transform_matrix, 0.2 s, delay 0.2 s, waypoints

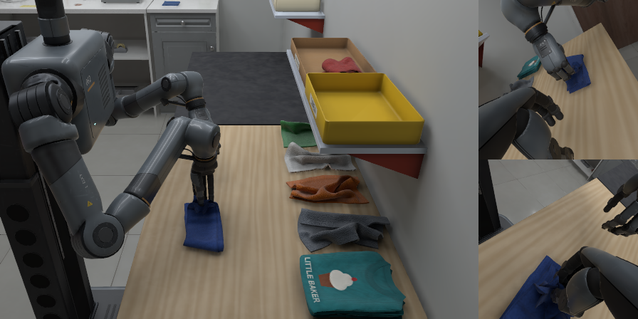R 385 -70 53, 6 -38 -92, -12 91 -39, 0, tips 17 43 121, 25 58 124, 6 61 125, -13 53 121. L 374 142 91, 0 0 -100, -49 87 0, 46, tips 17 -15 124, 26 -78 125, 6 -78 125, -15 -79 121. Base. Camera 477 -1061 782, 1 86 -51, 100 -1 0
right matrix: -0.991 -0.124 0.058 0.385 -0.137 0.914 -0.381 -0.070 -0.005 -0.386 -0.923 0.053; gripper: 0.000; thumb: 0.017 0.043 0.121; index: 0.025 0.058 0.124; middle: 0.006 0.061 0.125; ring: -0.013 0.053 0.121
left matrix: -0.874 -0.485 -0.001 0.374 -0.485 0.874 0.000 0.142 0.001 0.000 -1.000 0.091; gripper: 0.046; thumb: 0.017 -0.015 0.124; index: 0.026 -0.078 0.125; middle: 0.006 -0.078 0.125; ring: -0.015 -0.079 0.121
base: 0.000 0.000 0.000

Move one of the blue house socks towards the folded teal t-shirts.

right matrix: -0.988 -0.131 0.075 0.382 -0.151 0.896 -0.418 -0.051 -0.013 -0.425 -0.905 0.038; thumb: 0.022 0.072 0.105; index: 0.023 0.038 0.115; middle: 0.006 0.048 0.119
left matrix: -0.874 -0.485 0.000 0.374 -0.485 0.874 0.000 0.142 0.001 0.000 -1.000 0.091; thumb: 0.017 -0.016 0.124; middle: 0.006 -0.077 0.125; ring: -0.015 -0.078 0.121
base: 0.000 0.000 -0.001
